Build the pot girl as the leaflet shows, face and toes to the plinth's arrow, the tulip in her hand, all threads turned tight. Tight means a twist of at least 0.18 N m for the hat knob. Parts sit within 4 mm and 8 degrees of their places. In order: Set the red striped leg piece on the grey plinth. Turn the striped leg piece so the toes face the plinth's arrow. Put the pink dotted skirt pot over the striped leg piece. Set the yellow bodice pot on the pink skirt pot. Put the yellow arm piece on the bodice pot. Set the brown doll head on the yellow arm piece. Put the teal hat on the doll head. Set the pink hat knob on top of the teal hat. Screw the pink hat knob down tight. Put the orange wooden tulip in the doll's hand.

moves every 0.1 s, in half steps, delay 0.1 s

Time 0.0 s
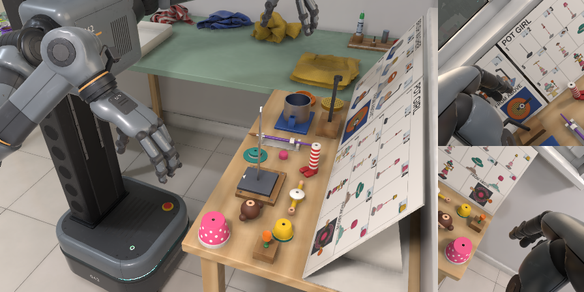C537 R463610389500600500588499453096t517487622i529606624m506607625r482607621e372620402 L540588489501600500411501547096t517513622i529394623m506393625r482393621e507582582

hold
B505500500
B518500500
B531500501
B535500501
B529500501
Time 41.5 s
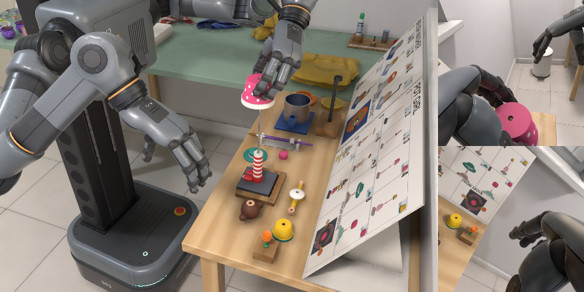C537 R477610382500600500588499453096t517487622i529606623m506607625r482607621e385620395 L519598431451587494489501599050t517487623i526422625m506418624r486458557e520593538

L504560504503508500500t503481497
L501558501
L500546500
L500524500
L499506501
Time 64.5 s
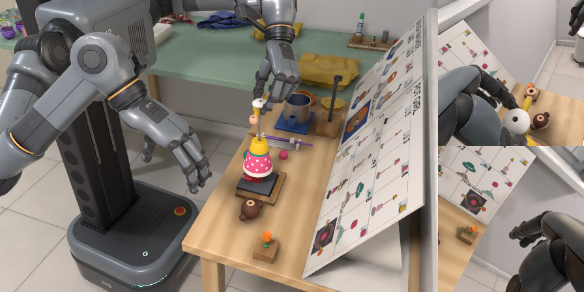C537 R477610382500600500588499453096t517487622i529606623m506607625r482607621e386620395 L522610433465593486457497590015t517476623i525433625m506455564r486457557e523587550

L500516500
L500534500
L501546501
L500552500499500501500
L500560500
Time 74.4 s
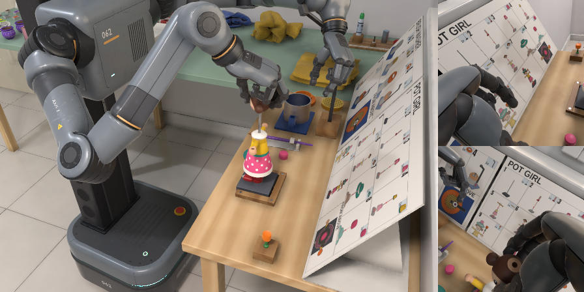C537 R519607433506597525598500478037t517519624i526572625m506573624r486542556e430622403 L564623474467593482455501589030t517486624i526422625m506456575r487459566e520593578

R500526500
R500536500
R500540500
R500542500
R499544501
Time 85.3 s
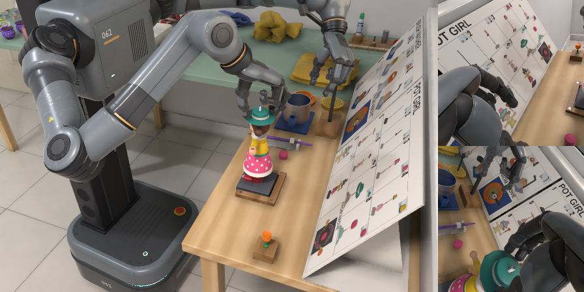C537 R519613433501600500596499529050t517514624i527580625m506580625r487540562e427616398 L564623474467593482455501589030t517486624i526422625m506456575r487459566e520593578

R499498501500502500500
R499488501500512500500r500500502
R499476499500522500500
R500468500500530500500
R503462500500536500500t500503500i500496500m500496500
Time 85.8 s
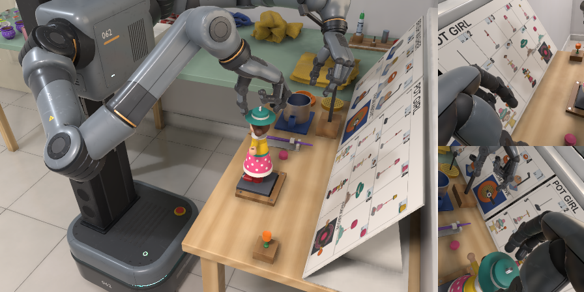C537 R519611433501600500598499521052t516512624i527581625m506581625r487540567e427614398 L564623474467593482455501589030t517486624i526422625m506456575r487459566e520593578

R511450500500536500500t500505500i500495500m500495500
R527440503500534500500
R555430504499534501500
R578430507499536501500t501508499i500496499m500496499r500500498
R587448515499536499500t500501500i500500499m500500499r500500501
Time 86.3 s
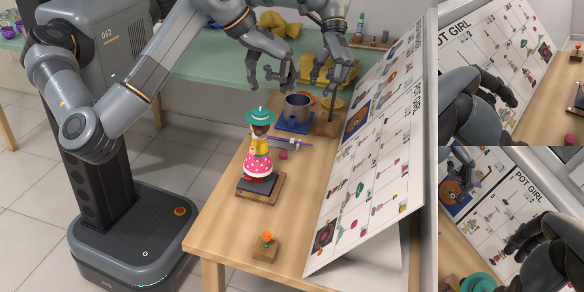C537 R526596433500600500599500487043t516516624i526576625m506576625r487540567e439604401 L564622474467593482455501589030t517486624i526422625m506456575r487459566e520593578

R584476520499532499500i500501500m500501500r500500501
R568508524499528499500r500500501
R553538528499526499500
R535574533499526499500
R520600536499524499500
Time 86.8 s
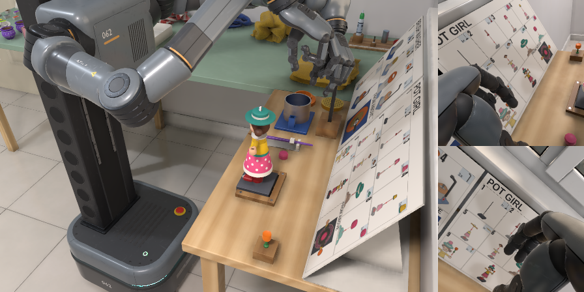C537 R547594440500600499590500456042t517518624i526576625m506576625r487540567e456595415 L564622474467593482455501589030t517486624i526422625m506456575r487459566e520593578

R503612536499520499500
R490614534501518499500
R480616532501516499500e483560502
R475616529500514500500
R471614527500512500500
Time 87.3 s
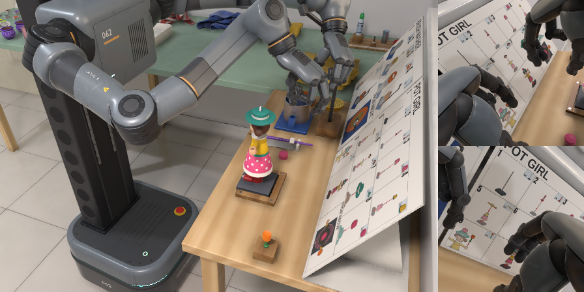C537 R545625449501600499580499440042t517518624i526576625m506576625r487540567e453612417 L564622474467593482455501589030t517486624i526422625m506456575r487459566e520593578

R469612526500512500500
R468606521500510500500
R469596520500508500500e476542503
R477570516500506500500
R484544509
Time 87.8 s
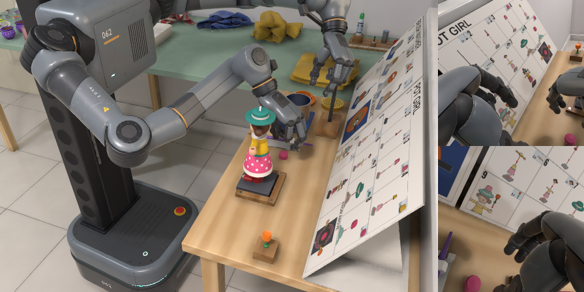C537 R538652455501600499575499433042t517518624i526576625m506576625r487540567e447624418 L564623474467593482455501589030t517486624i526422625m506456575r487459566e520593578

R491520505501502501500
hold
hold
R501502501
R509508510
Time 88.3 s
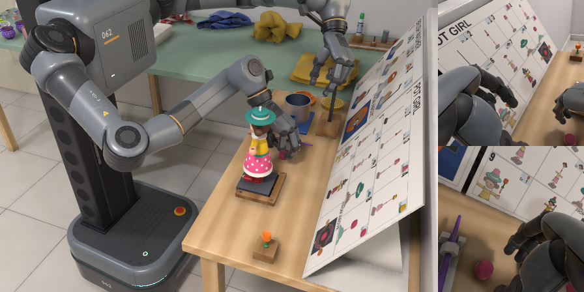C537 R536658456500600500573499432042t517518624i526576625m506576625r487540567e446627419 L564623474467593482455501589030t517486624i526422625m506456575r487459566e520593578

R516516518
R516520515
R509522510t500504500i500497500m500497500
R504522504t500506500i500495500m500495500
R503522503i500495500m500495500
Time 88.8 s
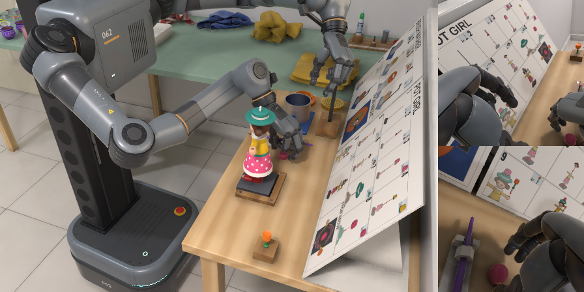C537 R539662459500600499573499432041t517518624i526576625m506576625r487540567e448627422 L564623474467593482455501589030t517486624i526422625m506456575r487459566e520593578

R500512503t500502500i500499500m500499500
R499504501t501507498i500497499m500497499r500500499
Rt500502500i500499500m500499500
Rt500507498i500496499m500496499r500500498
Rt501511498i500494499m500494499r500500497
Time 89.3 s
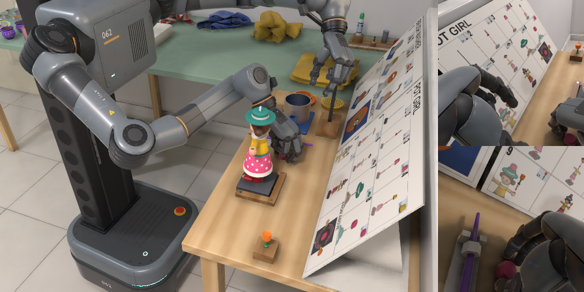C537 R539665460500600500573499432027t517526623i526570624m506570624r487540566e448628423 L564622474467593482455501589030t517486624i526422625m506456575r487459566e520593578

Rt500500501i500499500m500498500r500500501
R501500499t500495501i500503501m500497501
R501502499t500499500i500501500m500501500r500500502
Rt501508498i500496499m500496499r500500498
Rt501515497i499492499m500494498r500500497
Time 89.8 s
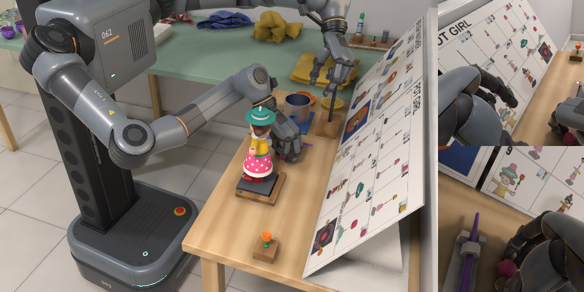C537 R540665459500600500573499432024t517527623i526570624m506566624r487540567e448628423 L564622474467593482455501589030t517486624i526422625m506456575r487459566e520593578

Rt500497501i500497501m500496501r500500501
Rt499500500i500501500m500499500r500500502
Rt500507498i500498499m500497499r500500499
Rt501515495i500496498m500496497r500500497
R499498499500498500500t501509497i500497499m500497498
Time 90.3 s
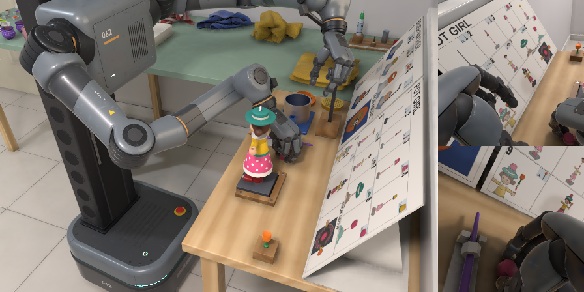C537 R540665459500600500573499432020t517530623i525567624m506564624r487540566e448628423 L564622474467593482455501589030t517486624i526422625m506456575r487459566e520593578

R499484499500492500500t501508498i500496499m500496498r500500497
R500466500500484500500m500495499r500500497
R503446500500468500500i500495499e498470472
R506430500500452500500t501508498r500500497e495458459
R508410500500440500500t501509498i500495499m500495498
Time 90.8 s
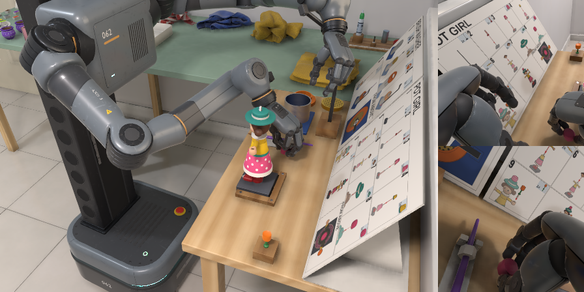C537 R540656459500600499585499447018t517532622i525567624m506565624r487540561e447623417 L564622474467593482455501589030t517486624i526422625m506456575r487459566e520593578

R509398498500436500500t501511497i500494499m500494498r500501497
R509390498500434500500t501513497
R509388498501432501500r500501499
R506392495501434501500i499493498m500493497r500501499
R505396490500434500500
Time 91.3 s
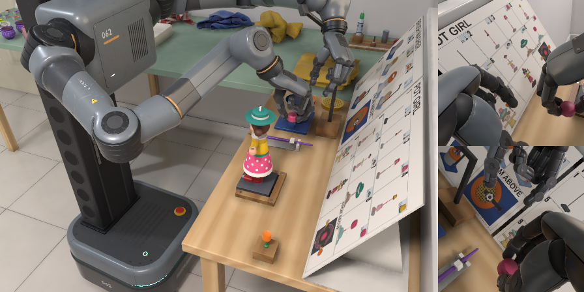C537 R542631459500600499600500500017t517532623i525567624m506565624r487541557e446611410 L564622474467593482455501589030t517486624i526422625m506456575r487459566e520593578

R501402486500434500500
R495412483501434501500
R491424481501432501500
R487434477501432501500
R481450474501434501500
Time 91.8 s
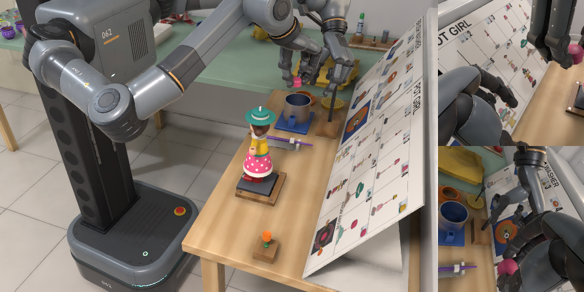C537 R541606455500600499580501559017t517532623i525567624m506564624r487542557e449598408 L564622474467593482455501589030t517486624i526422625m506456575r487459566e520593578

R476462471500434500500
R470476468500434500500
R467486465499434501500
R465500462499434501500e511476509
R461510460500432503500e503470500
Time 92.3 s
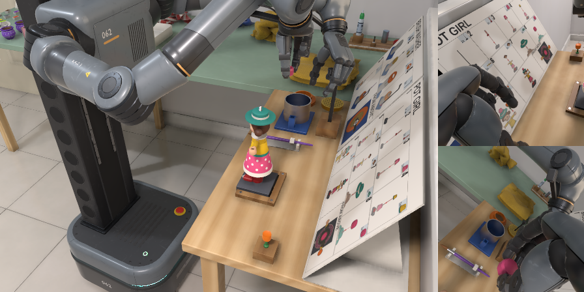C537 R534596447501600499530501595017t517532623i525567624m506564624r487542557e453590411 L564622474467593482455501589030t517486624i526422625m506456575r487459566e520593578

R458520457500434503500e495462494 Le500498500
R458526457499434501500e493460493
R462528459499438501500e494466497
R467526465499444501500e493460498
R476522474497458503500e496458501
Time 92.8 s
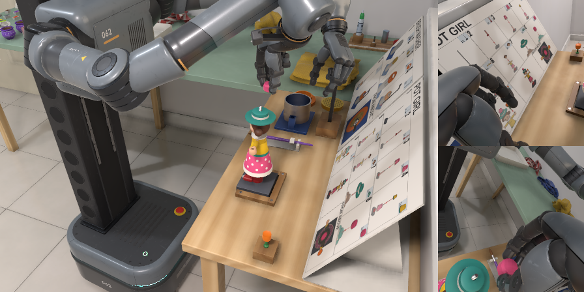C537 R523602435501600500463501593017t517532623i525567624m506564624r487542557e452579410 L564623474467593482455501589030t517486624i526422625m506456575r487459566e520592578

R484514482497472503500e494466503
R492508491499486501500e500480503
R497502497
hold
hold
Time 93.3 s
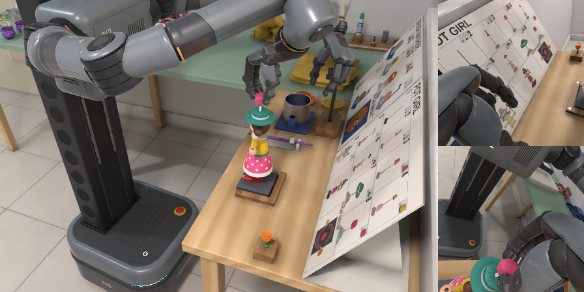C537 R520605432501600499447501585017t517532623i525567624m506564624r487542557e451574410 L564623474467593482455501589030t517486624i526422625m506456575r487459566e520592578

hold
R500504500
R501508499
R501510499
R500510500
R500510500
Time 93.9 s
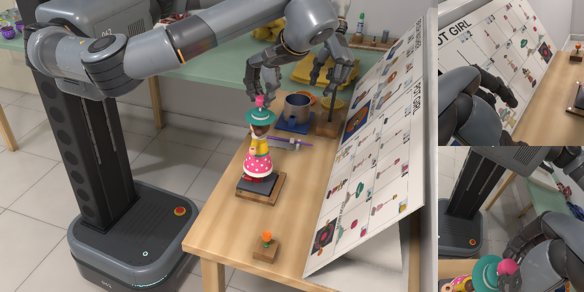C537 R520606432500600499447501585017t517532623i525567624m506564624r487542557e451575410 L564623474467593482455501589030t517486624i526422625m506456575r487459566e520592578

R499508499
R500508500
R500508500
R500508500
hold
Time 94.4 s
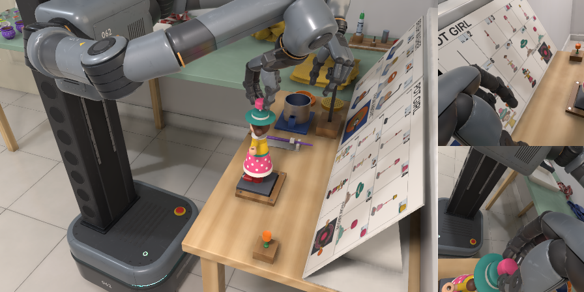C537 R520608432500600499447501585017t517532623i525567624m506564624r487542557e451576410 L564622474467593482455501589030t517486624i526422625m506456575r487459566e520592578

hold
hold
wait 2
R499498501500522500500
R499498501500548500500
R496500498501576499500e436494448
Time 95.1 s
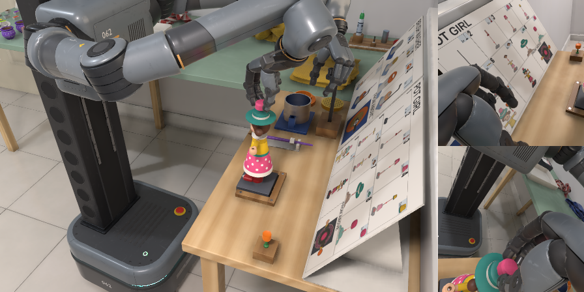C537 R520609432500600499452501588017t517532623i525567624m506564624r487542557e450577408 L564623474466593482455501589030t517486624i526422625m506456575r487459566e520592578

R496500498501596499500
R496498501500606500500
R499498501500608500500
R500498503500608497500t501514495i500494499m500494498r500501500e407472466
R500498503500606497500
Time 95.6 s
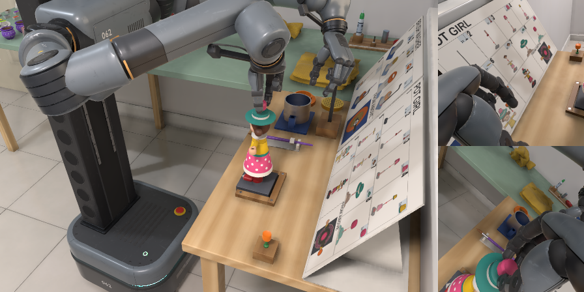C537 R519609432499600498538502593017t517531623i525566624m506564624r487542557e428575395 L564622474466593482455501589030t517486624i526422625m506456575r487459566e520592578

R500500503500600497500
R500500503500596497500
R500500503501594499500
R500500503500594500500e498476507
R503500503499600499500
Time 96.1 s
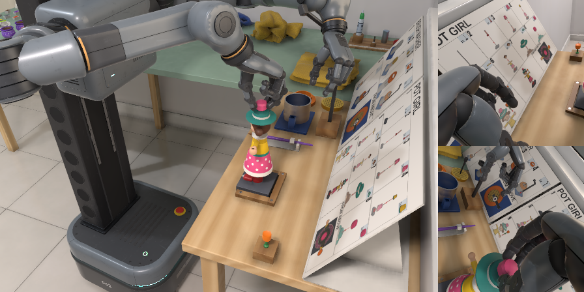C537 R519609433500600500597500523017t517531623i525566624m506564624r486543557e413567392 L564622474467593482455501589030t517486624i526422625m506456575r487459566e520592578

R503498503497604500500
R504500502497606500500
R504500502497608500500e579480533
R503498500497608500500
R503498500499606501500e588484552
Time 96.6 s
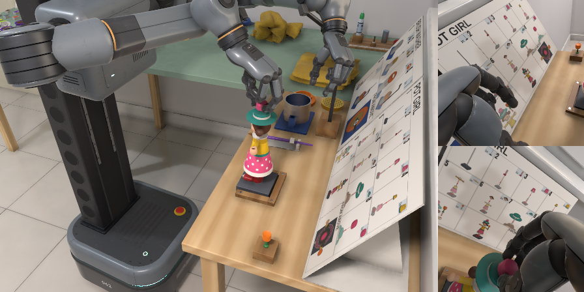C537 R520609433501600500566500425017t516532623i525566624m506564624r486543557e430561399 L564622474467593482455501589030t517486624i526422625m506456575r487459566e520592578

R501500501497596503500t501507498i500497499m500497499e573468558
R500500500497574503500t500501500i500499500m500499500e549454556
R500498500499548501500t500499500i500501500m500501500e529464541
Rt500499500i500502500m500502500
R499500499499504501500t501499500i500503500m500502500
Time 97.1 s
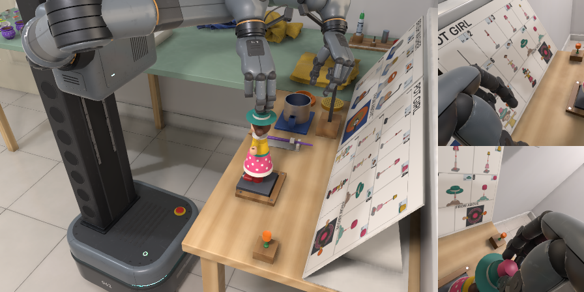C537 R520609433501600500506500400020t516530623i525567624m506565624r486543557e441554410 L564622474467593482455501589030t517486624i526422625m506456575r487459566e520592578

R499500499t501498500i500503500m500503500
Rt501497500m500503500
Ri500499500
Ri500499500
R500500500500496500500t500498500i500500501m500501500r500498504
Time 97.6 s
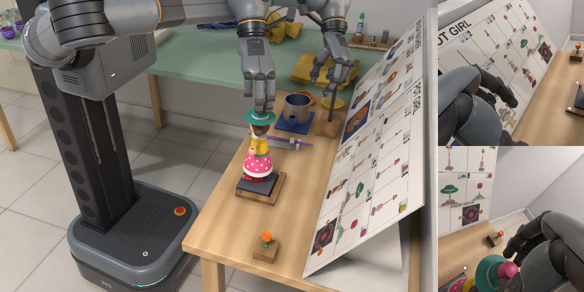C537 R520609433501600499504499400027t516526623i526570624m506569624r486543557e442554410 L564622474467593482455501589030t517486624i526422625m506456575r487459566e520592578

R500500500500476500500t500497500i500501500m500501500r500498506e480488494
R497498500501450501500i500501500m500501500r500498507
R496496501501422501500i500501500m500501500r500499505
R497498500501404499500r500500504e423510449
R497500500501396499500
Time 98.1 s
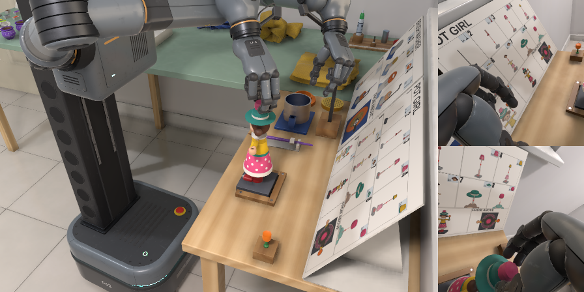C537 R520608433500600499540499408031t516523623i526570625m506570624r487540564e434553405 L564623474466593482455501589030t517486624i526422625m506456575r487459566e520592578

R497500500500392500500
R497500500500392500500r500500501e424522464
R499500499503394500500
R499498499503402500500
R500498497501410499500
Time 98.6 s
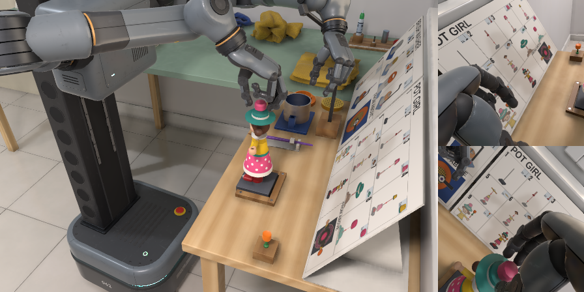C537 R519609433499600498599500484032t516523623i526571625m506571624r487541567e414558395 L564622474467593482455501589030t517486624i526422625m506456575r487459566e520592578

R500500497501412499500
R501500499503412500500e520534492
R501500499501408501500
R501500499501400501500
R500500500503396503500
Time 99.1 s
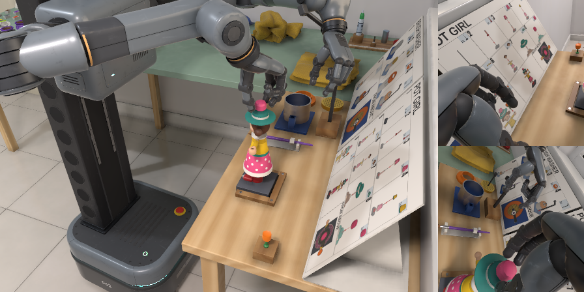C537 R519609433501600498576501565032t516523623i526571625m506571624r487541567e416566393 L564622474467593482455501589030t517486624i526422625m506456575r487459566e520592578

R500500500503394503500
R501500501501392501500t500504500i500495500m500496500
R500500503500392503500
R500500503500400503500t500504500i499494500m500496500e591506560
R500500503500422503500t500504500i500500499m500496500
